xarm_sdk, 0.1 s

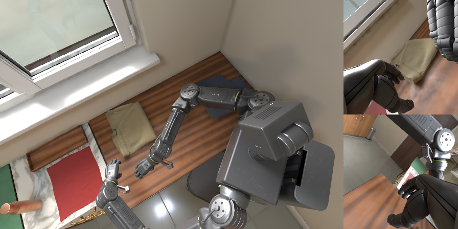R 431 215 121, 10 16 -98, 45 87 19, 45, tips 13 11 104, 18 68 105, 3 68 105, -11 68 102, -24 70 92. L 569 257 109, 10 -14 -98, -57 81 -18, 44, tips 13 -11 105, 18 -67 105, 3 -68 106, -11 -68 102, -23 -70 92. Base. Camera 241 202 1068, 20 -32 -93, -91 -42 -5
right.set_servo_cartesian([431.3, 215.2, 120.7, 169.2, 0.6, 152.3])
right.set_gripper_position(472)
right.move_thumb(12.9, 10.7, 104.3)
right.move_index(17.7, 68.1, 105.2)
right.move_middle(3.1, 68.1, 105.2)
right.move_ring(-11.0, 68.2, 102.4)
right.move_little(-23.5, 69.8, 92.0)
left.set_servo_cartesian([568.7, 256.7, 108.8, -169.9, 0.1, -144.9])
left.set_gripper_position(462)
left.move_thumb(12.6, -11.1, 104.6)
left.move_index(18.0, -67.4, 105.2)
left.move_middle(3.4, -67.6, 105.5)
left.move_ring(-10.5, -67.9, 102.0)
left.move_little(-23.3, -69.7, 92.0)
base.move(0.0, 0.0, 0.0)

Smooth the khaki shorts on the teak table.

right.set_servo_cartesian([423.7, 177.9, 121.0, 168.8, 0.3, 149.3])
right.set_gripper_position(482)
right.move_thumb(13.1, 10.5, 104.3)
right.move_index(17.6, 68.3, 105.2)
right.move_middle(3.2, 67.6, 105.2)
right.move_ring(-11.0, 69.1, 102.4)
right.move_little(-23.6, 70.8, 92.0)
left.set_servo_cartesian([571.7, 246.4, 106.8, -169.7, 0.1, -144.7])
left.set_gripper_position(478)
left.move_thumb(12.2, -10.7, 104.6)
left.move_index(18.0, -67.6, 105.2)
left.move_middle(3.4, -68.1, 105.5)
left.move_ring(-10.5, -68.1, 102.0)
left.move_little(-23.3, -70.3, 92.0)
base.move(0.0, -0.1, 0.0)
